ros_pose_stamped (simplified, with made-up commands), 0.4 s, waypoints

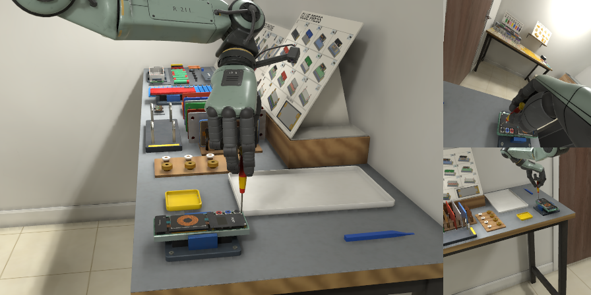R 640 -207 135, -4 -12 -99, -69 -72 11, 1, tips 21 45 149, 32 66 151, 8 63 149, -13 50 71. Base. Camera 245 -787 425, 49 80 -35, 85 -52 0
pose: {position: {x: 0.6398, y: -0.2075, z: 0.1349}, orientation: {x: 0.927, y: -0.370, z: 0.004, w: 0.061}}
gripper: {position: 0.0008}
thumb: {thumb_x: 0.0214, thumb_y: 0.0448, thumb_z: 0.1487}
index: {index_x: 0.0318, index_y: 0.0663, index_z: 0.1506}
middle: {middle_x: 0.0075, middle_y: 0.0632, middle_z: 0.1493}
ring: {ring_x: -0.0135, ring_y: 0.0501, ring_z: 0.0708}
base: {forward: 0.0000, left: 0.0000, turn_left: 0.000}

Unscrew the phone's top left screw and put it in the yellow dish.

pose: {position: {x: 0.6398, y: -0.2076, z: 0.1420}, orientation: {x: 0.927, y: -0.370, z: 0.004, w: 0.061}}
gripper: {position: 0.0000}
thumb: {thumb_x: 0.0230, thumb_y: 0.0504, thumb_z: 0.1465}
index: {index_x: 0.0302, index_y: 0.0604, index_z: 0.1486}
middle: {middle_x: 0.0085, middle_y: 0.0631, middle_z: 0.1492}
ring: {ring_x: -0.0135, ring_y: 0.0509, ring_z: 0.0694}
base: {forward: 0.0000, left: 0.0001, turn_left: 0.000}
